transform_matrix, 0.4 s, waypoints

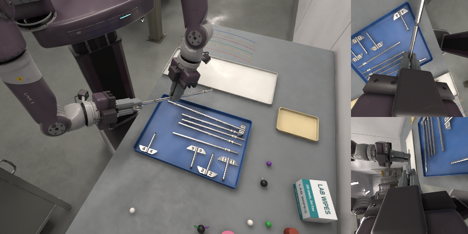R 438 -61 203, 8 94 -34, 28 -34 -89, 9. L 449 72 163, -3 -33 -94, -100 9 0, 9. Base. Camera 829 -187 717, -46 32 -83, 57 82 0
right matrix: 0.955 0.285 0.081 0.438 0.023 -0.344 0.939 -0.061 0.295 -0.895 -0.335 0.203; gripper: 0.009
left matrix: -0.081 -0.996 -0.030 0.449 -0.939 0.086 -0.333 0.072 0.335 0.002 -0.942 0.163; gripper: 0.009
base: 0.000 0.000 0.000

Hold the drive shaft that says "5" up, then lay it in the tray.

right matrix: 0.996 -0.023 0.087 0.437 -0.090 -0.333 0.938 -0.064 0.007 -0.942 -0.334 0.203; gripper: 0.000
left matrix: -0.086 -0.996 -0.034 0.448 -0.939 0.092 -0.332 0.071 0.334 0.004 -0.943 0.163; gripper: 0.000
